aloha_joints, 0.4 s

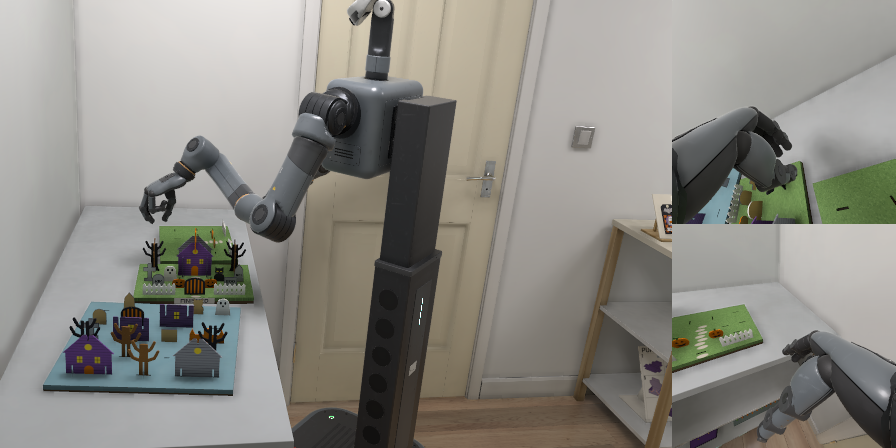R joints 26 72 -59 114 -135 27 -108, 431 -109 78, -10 52 -85, 99 2 -10, 96, tips 17 -13 122, 29 106 123, 6 107 125, -18 107 121. L joints 2 29 -16 114 -10 -98 77, 503 353 146, 4 3 -100, -52 -85 -4, 21, tips 17 -27 123, 25 -66 125, 6 -65 124, -13 -40 66. Torso joints 808. Base. Camera -810 1639 764, 47 -82 -32, -85 -52 9
[0.028, 0.509, -0.284, 1.991, -0.179, -1.703, 1.352, 0.22, 0.017, -0.027, 0.123, 0.025, -0.066, 0.125, 0.006, -0.065, 0.124, -0.013, -0.040, 0.066, 0.453, 1.250, -1.030, 1.995, -2.356, 0.469, -1.880, 1.00, 0.017, -0.013, 0.122, 0.029, 0.106, 0.123, 0.006, 0.107, 0.125, -0.018, 0.107, 0.121, 0.808, 0.000, 0.000, 0.000]

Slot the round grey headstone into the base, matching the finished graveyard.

[-0.023, 0.555, -0.081, 1.949, -0.122, -1.720, 1.363, 0.22, 0.017, -0.027, 0.123, 0.025, -0.066, 0.124, 0.006, -0.065, 0.124, -0.013, -0.040, 0.066, 0.453, 1.250, -1.030, 1.994, -2.356, 0.469, -1.880, 1.00, 0.017, -0.013, 0.122, 0.029, 0.106, 0.124, 0.006, 0.107, 0.125, -0.018, 0.107, 0.121, 0.808, 0.000, 0.000, 0.000]
